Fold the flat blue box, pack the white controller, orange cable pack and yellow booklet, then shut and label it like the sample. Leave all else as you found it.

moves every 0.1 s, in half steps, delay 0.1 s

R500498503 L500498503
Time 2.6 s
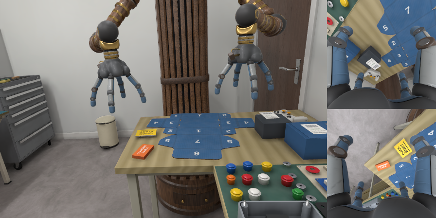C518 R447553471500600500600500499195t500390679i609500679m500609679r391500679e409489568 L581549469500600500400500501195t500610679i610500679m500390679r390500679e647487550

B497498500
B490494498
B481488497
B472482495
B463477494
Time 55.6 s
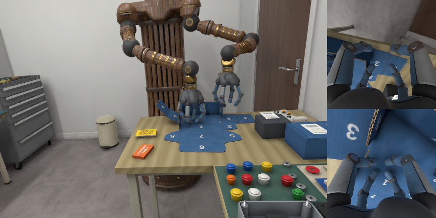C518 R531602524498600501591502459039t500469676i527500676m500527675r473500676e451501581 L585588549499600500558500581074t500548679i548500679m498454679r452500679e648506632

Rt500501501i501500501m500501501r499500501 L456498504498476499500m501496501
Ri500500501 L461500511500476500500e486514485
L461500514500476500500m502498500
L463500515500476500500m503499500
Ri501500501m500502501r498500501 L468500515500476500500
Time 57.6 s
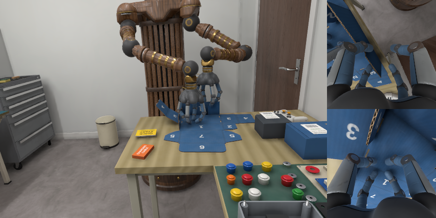C518 R531602524498600501591502459040t500469677i528499676m500529676r471500676e450501581 L560587560499600500478500598080t500548679i546501679m501448679r452500679e636525630

L492502506500488500500
Li506496501m498510498
Li507495501m497512497
L497502500501500498500i507494501m497514497
L498502499501502498500i508494501m497515496
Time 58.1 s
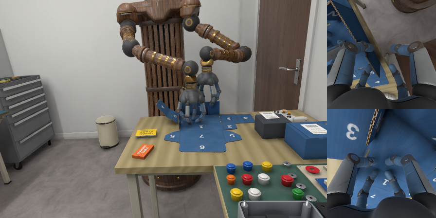C518 R531602524498600501591502459040t500469677i529499676m500529676r471500676e450501581 L559587560499600499473501596082t500548679i545503679m501446680r452500679e636527631

Ri501501501m500501501r499500501 L500502500501504498500i508493501m497516496
L500502500501506498500m497516496
L500502500i508493501m497516495
Li508493501m497516495
Li507492501m497517495
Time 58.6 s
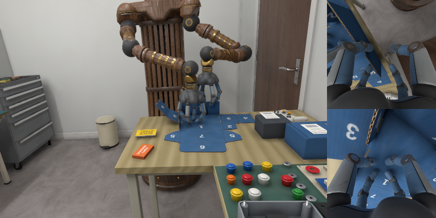C518 R531602524498600501591502460040t500469677i529499676m500529676r472500676e450501581 L560587560499600499478501598079t500548679i547502679m501449679r452500679e636526631

Ri502501501m500502501r498500501 Li507492501
Lm497517495
L500500497503502497500t500494500i497497501m499505499r506500500
Rt500499501 L505498494503510497500t500488500i490498500m499502499r511500500
L512494489501518498500t500488500i488498500r512500500
L515492486500526500500t500494500i494499500r505500500e513470488
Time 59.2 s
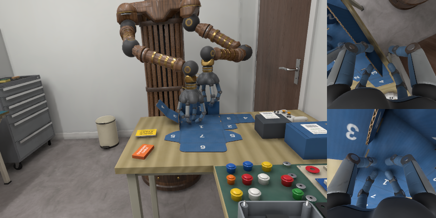C518 R531602524499600501591502460040t500469677i529499676m500529676r472500676e450501581 L560587559499600500485500599068t500539679i542501679m500451679r459500679e636525630

Rt500500501i501501501 L519486485500530500500t500498500i495499500m500499500r504500500
Rm500501501r499500501 L524478481500532497500t500495498i493499497m500508498r507500497
Rt500501501i500501501 L527472481498534499500t500489495i484499493m500518495r516500493
L527470481500536500500t500484492i478499489m500526491r522500489
R500510503i501501501 L526472480502530501500t500489495i484499493m500518494r516500493
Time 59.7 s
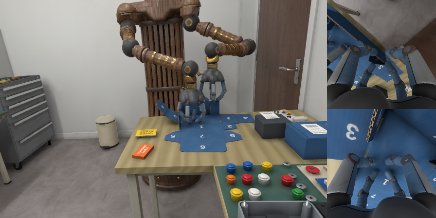C518 R531602524499600501591501460040t500469677i529499676m500529676r472500676e450501581 L567582554500600500516500599045t500527676i527500675m500462676r474500674e641516627

R500492503t500500501i502501501m500502501r498500501 L522478474500520503500t500497499i493500498m500508498r507500498
R500480506498504496500t500499501i503501501m500503501r497500501 L520488462499504510500t500515507i517500509m500492507r481500509
R501476511497512497500t500496501i505500502m500505502r494500502 L516494445498488517500i519500509e496506499
R501482520498516499500 L517500432500478521500e488514492
R505492525500520500500i503500501 L519502424500472524500e482522490
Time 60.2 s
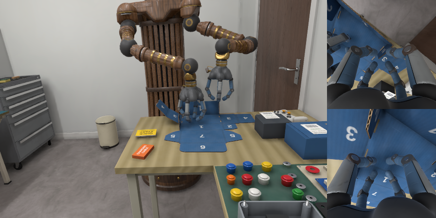C518 R532599525500600499589500454046t500466678i532500678m500533678r467500678e447500580 L573578542490600500522502598047t500533679i532500678m500467678r468500678e643512626

R504498522500522500500 L520506419499470526500e479526490
R506500521501522498500 L520506419497472524500e476524485
R504500522501522498500 L517506419497472524500e475522480
R504500522500524500500 L517504419499470526500e473518476
R506498524500524500500 L519506421499470526500e470518474
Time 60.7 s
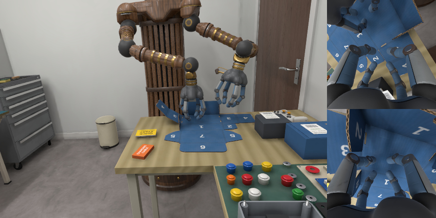C518 R533599531500600500577500437049t500465679i534500679m500534678r465500679e445500580 L578580519467594495494503600049t500535679i535500679m500466678r465500678e637517622

R506498524500522500500 L520506419497472524500e468514470
R504500522500520500500e507500501 L516520427497474521500
R504502522500520500500 L512546441497478519500
R504506517500516500500 L507562461498484511500
R502516510500510500500 L502562486
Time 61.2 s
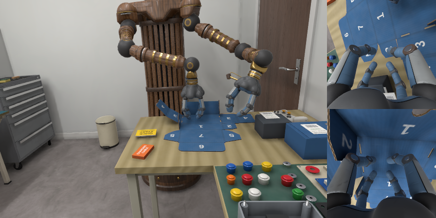C518 R535599536500600500563500422049t500465679i534500679m500534678r465500679e444500580 L583587499450585485471499596049t500535679i535500679m500466678r465500678e629521615

R499522504 L498544499497498500500
R499524504 L497520503
R498524506 L497504503
Ri501500501m500501501
R497524503t500500501m500501501
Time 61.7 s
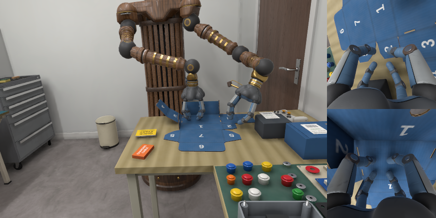C518 R535602537500600499560500420049t500465678i534500678m500534678r465500678e445503581 L583595498449585484469500595049t500535679i535500679m500466678r465500679e625525614

hold
Rm500502501
L499504502500498500500
L496518502500496500500
Rr500501501 L493522502
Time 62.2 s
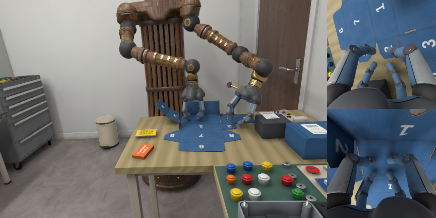C518 R535602537500600500560500420049t500465678i534500678m500534678r465500678e445503581 L583596498450585483468500595049t500535679i535500679m500466678r465500679e624526614

Ri502500502m500503502 L486512504500498500500
Rt500501501 L483500504e500500497
L483496504r499500501
Rr500501501 L485488502
Rt500500501i503500502m500504502 L487480502
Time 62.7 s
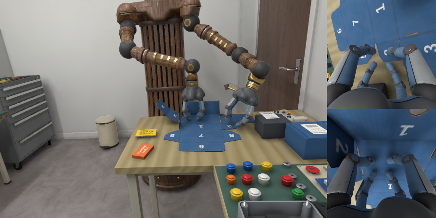C518 R535601537499600500560501420049t500465679i534500679m500534678r465500679e445503581 L580598499450585482467500594049t500535679i535500679m500466678r463498679e624527615

L485466502r504503499
L480454504500502500500r507504498
L468452506499506502500r509505497
L451458510500512503500r511506497e498486485
Rm500505502 L454476510502510504500r512506496e495488482
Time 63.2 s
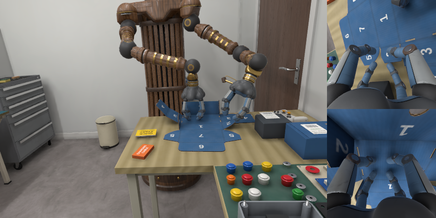C518 R535601537499600500560501420049t500465679i534500679m500534679r465500679e445503581 L576587499451585483470501595049t500535679i535500679m500466678r459496680e626525615

R499500502500500500500i504500502 L511516496500494500500r511507497e494510500
Lr503505500
R500502500 Lr498503502
Rt500500499m500503501 Lr497502503
Ri502502500r500499499 Lr496501503
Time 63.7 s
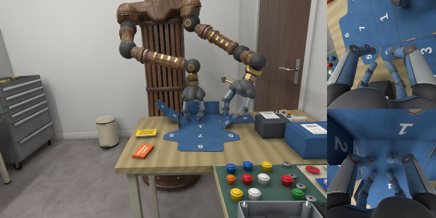C518 R536601536499600501560501420050t500465680i535499679m500535679r465501679e445503581 L577588499451586483469501595049t500535679i535500679m500466678r471502676e627525614

L478496510498506506500r495501502
Rm500502501 L440488520497516516500r496501502
L419484525496520523500r496502501
Rm501502501 L431488522495518524500r497500501e477524499
Ri500501500 L451494516493516523500r499498500e479522500
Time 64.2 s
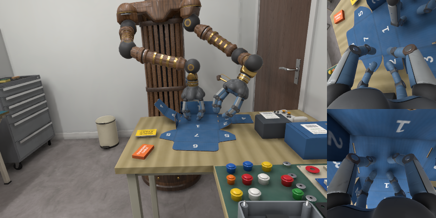C518 R535601536499600500560501420050t500465679i536500679m500536679r465500679e445503581 L564585502440579487480501598049t500535679i535500679m500466678r466502679e624528615

Rm501501501 L460504513492514525500e474526499
L461518514493514526500
Ri499500500 L468526512495514524500
L475530510496510520500
Ri498499500m501501500 L481532507497506513500
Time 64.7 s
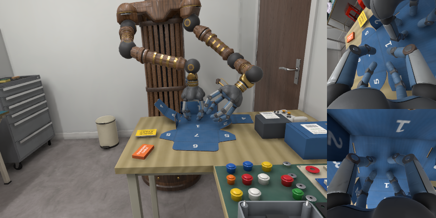C518 R535601536499600500560500420050t500465679i536501679m500535679r465500679e445503581 L554589505422562491492504600049t500535679i535500679m500466678r465500679e617536616

L488524505498504509500
hold
L503484503501498496500
L514454499502494489500
L528432495503490481500e538462496
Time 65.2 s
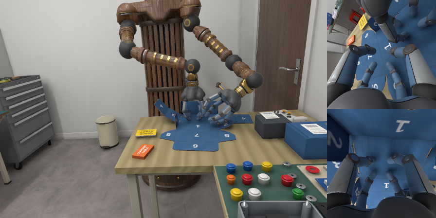C518 R536601536499600500560501420050t500465679i535500679m500535679r465500679e445503581 L552591506420560492493505600049t500535679i535500679m500466678r465500679e614539616

L543426493505486476500e548446491
Ri500499499 L559438499507486474500
L576466516507486477500
L588488529506486484500
Ri501500500 L593502539505488488500e538492541
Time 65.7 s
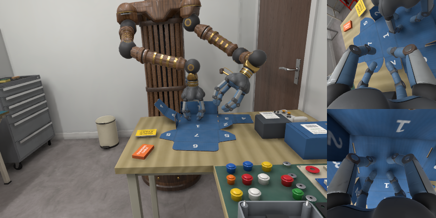C518 R535601536499600500560501420050t500465679i534500678m500535679r465500679e445502581 L569577507436576486481502598049t500535679i535500679m500466678r465500679e627528619

Rm501500501 L594510545505488488500e537492546
L594510545505488488500e531494546
L592514543504490490500e527496542
Rm501500500 L592518543504492490500e524498539
L588526542504492493500e518500537
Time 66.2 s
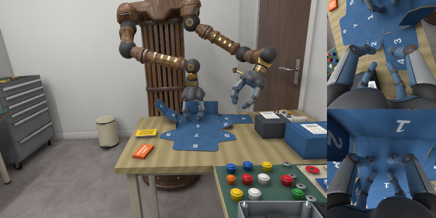C518 R535601536499600500560500420050t500465679i535500678m500535679r465500679e445502581 L596581518446582482470501595049t500535679i535500679m500466678r465500679e637528634

L579542543502496494500e511506533
L562554536e502512523
L537554522e493514508
L513542509
L502520504
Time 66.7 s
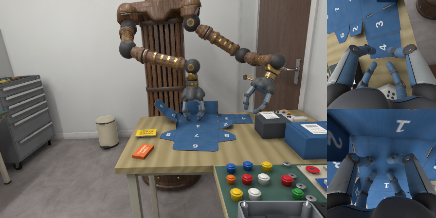C518 R535601536499600500560500420050t500465679i535500678m500535679r465500679e445503581 L613594527449584482468500595049t500535679i535500679m500466678r465500679e639530644

hold
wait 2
Rm499500500
hold
L499496504
hold
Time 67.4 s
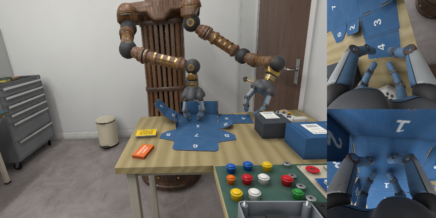C518 R536601536499600500560500420050t500465679i535500678m500535679r465500679e445503581 L613595527449584482468500595049t500535679i535500679m500466678r465500679e639531644

hold
hold
R496488505 L476486497
R494480510500502500500 L453474490
R490486518498506499500 L429466478500504500500
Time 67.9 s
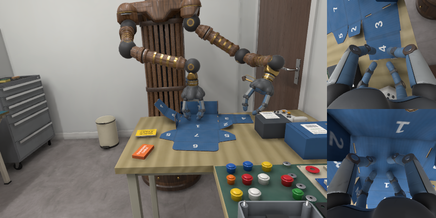C518 R535600537499600500560501420050t500465679i535500678m500535679r465500679e445502581 L610593526449584482468500595049t500535679i535500679m500466678r465500679e638531644

R486502525498510499500 L416466466500508500500e486484446
R489514519 L414480446500514500500e478476419
R493520508 L420494430500518500500e463474399
R499524502 L424502423499520502500e453470390
R499526502500502500500 L431506424497520500500
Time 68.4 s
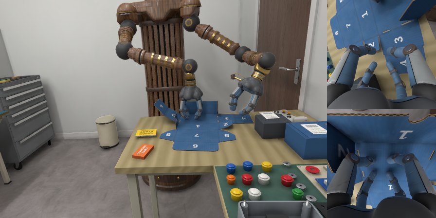C518 R533601540500600500556500417050t500465678i535499678m500535678r465500678e440504581 L589588512448584489479500598049t500535679i535500679m500466678r465500679e633527627

R499528502i500501501 L443516437498516499500
Rr500501501 L457524455498510499500
L476534476498506499500
L487536494
Rt500501501i500502501 L478518504
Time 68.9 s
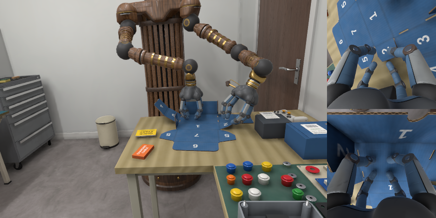C518 R533602540500600500556500417050t500465678i535499678m500534678r466499678e441504581 L577595499447585496491500600049t500535679i535500679m500466678r465500679e621522606

Rr499502501 L462494510
R499528504498500499500i500503502m500501502 L458470511499502502500e506496502
L464456511499506502500
L464454511499508504500
L458460511499508510500r501500499
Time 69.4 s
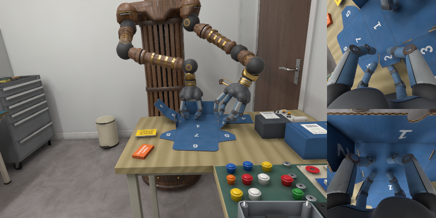C518 R533601540500600500556500417049t500465679i534499679m499534679r465499679e441504581 L567590502446584496494501600049t500535679i535500679m500466678r464500680e621523608

Rm501502502r499502502 L455470512500508518500
L454482513500510524500r503500498
Ri501504502 L456498514498510527500
Ri501504501 L456510514498510527500r503500499
Rr499503501 L460522513499510528500
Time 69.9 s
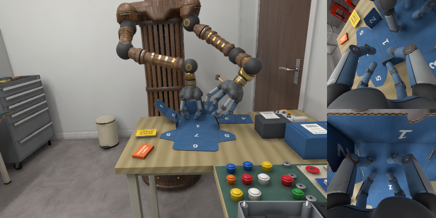C518 R533601540500600500556500417049t500465679i534499679m499534679r465499679e441504581 L555585505431572500502502600049t500535679i535500679m500466678r465500678e618528608

L468530509500508527500e467520489
Rm502503501 L478534507500506518500
Ri501505501 L485532505501502511500
L492520503500500506500
Ri502505501 L497500500500500500500r499501501
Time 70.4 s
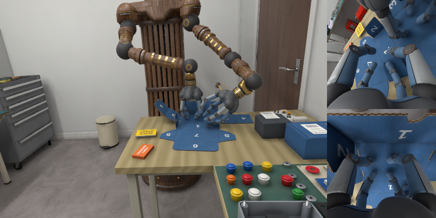C518 R533601540500600500556500417049t500466679i534499679m500534679r466500679e441504581 L548592507419558504507503600049t500535679i535500679m500466678r467500678e610534607

L507472498499498492500
Rm502503502 L518446495499496486500r498501501
Rr498503501 L536428492500492479500e545460500
L552428492502490473500r499500500
L571450504503484476500
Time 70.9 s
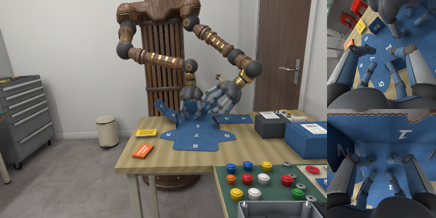C518 R533601540500600500555500417049t500466679i534501679m500534679r466500679e441504581 L554581506427569500503503600049t500535679i535500679m500466678r466501679e616529609

Rm502504502 L586478517503478481500r500499500
Rt500500501 L597500529503476484500e550498555
Ri503503502 L597508535503474487500e547502562
L597512537504474490500e541506565
Ri503502502 L597514537504474490500e537506561
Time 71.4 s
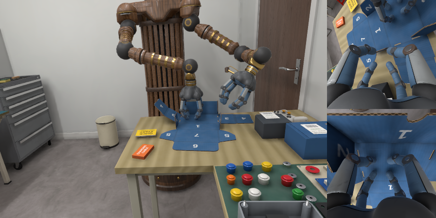C518 R533601540500600500555500417049t500466679i534502679m500534679r466500679e441504581 L579578512441580488481501598049t500535679i535500679m500466678r465500679e631526622

L595518538504476490500e531506559
Ri503501502 L593524536504480490500
Rt500499500m503504502 L588538537502488494500
Ri504500502 L576552535501494498500
L550556522501498498500
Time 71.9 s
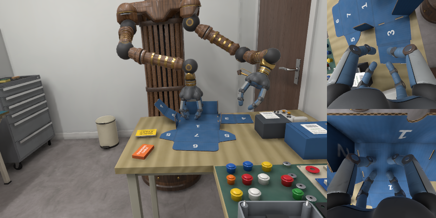C518 R533601540500600500555500417049t500465679i534501679m500534679r466500679e441504581 L606586522449584480464500593049t500535679i535500679m500466678r465500679e638529639

Rm503505502 L522552511e495508503
Ri504500502r497503501 L506530502
L500508500
Rm503506502
hold
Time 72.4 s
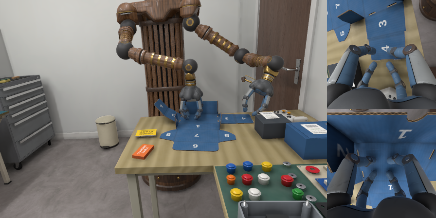C518 R533601540500600500555500417049t500465679i534501679m500534678r465500678e441504581 L611595524450584480463500593049t500535679i535500679m500466678r465500679e637532642

Ri505499502r497503502
hold
Rt500500501 L500500500
Rm503506503r497501502
hold
Ri505498502m503507503
Rt500500501i505498503
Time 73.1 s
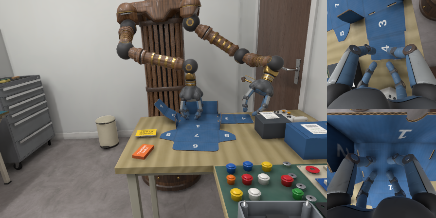C518 R533601540500600500555500417049t500465679i534501678m500534678r466501679e441504581 L611595524450584480463500593049t500535679i535500679m500466678r465500679e637531642

hold
Rr497500502 L498508499
R497530503 L497520500
Ri506497503m503507503 L493520502
L489512504
Rr496500502 L483504504
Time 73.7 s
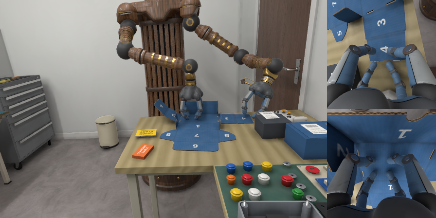C518 R533601540500600500555500417050t500465679i534501679m500534679r466501679e441504581 L610598524450584480463500593049t500535679i535500679m500466678r466500679e636533642

L482500505
Rm502507503r496499502 L482494503
L486486501r501504500
Rm502508503 L486476501r504506499
Ri507497502 L485464502e510490498
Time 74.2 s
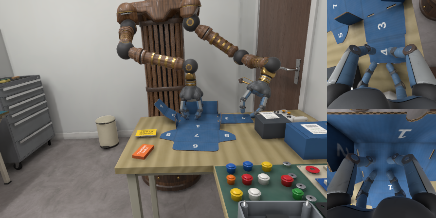C518 R533601540500600500555501417050t500465679i534500679m501534679r466500679e441504581 L608596525451585480463501593049t500535679i535500679m500466678r459496681e636534643

L478454504r509507497e511488499
Rm501508503 L469450508r511508497e507490501
L460454510r513509496e504494501
Ri506497503r496499502 L451462510r513510496
L458476506503498505500r512510497
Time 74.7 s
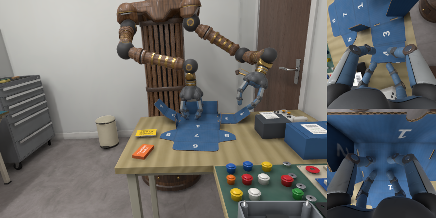C518 R533601540499600500555500417050t500465679i535500679m501535679r466501679e441504581 L603583526452585480463501593049t500535679i535500679m500466678r463496678e639530644

Rt500501501 L486492498508492507500r506509499
L512502492511482509500r501506501
Rt500501500 L530508487513476509500r496500502
Rm500508503r495498502 L536516486516472509500r494495502
L534522485518470507500r494494502
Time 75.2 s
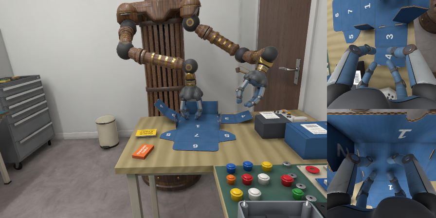C518 R533601540500600500555501417050t500465679i535500679m501535679r466501679e441504581 L604583524450584480450491586049t500535679i535500679m500466678r471505677e639530643

L532532488519468506500r496496501e495498485
Rr495498502 L532542494519468506500e495500490
L530544499514472505500
L524542505512478505500r499500500
Rr495497502 L516530506509486502500
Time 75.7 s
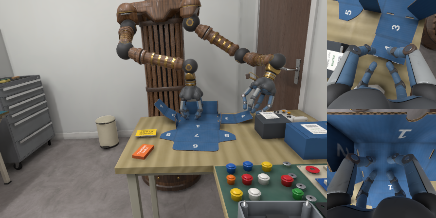C518 R533601540500600500555500417050t500465679i535500679m501535679r465501679e441504581 L613593523450584480430474566049t500535679i535500679m500466678r466500679e637531640

Rt500502500 L506514502
Rm500508504 L500502500
hold
hold
Ri506498502m499508503 L492508501502496501500
L485514502503494500500
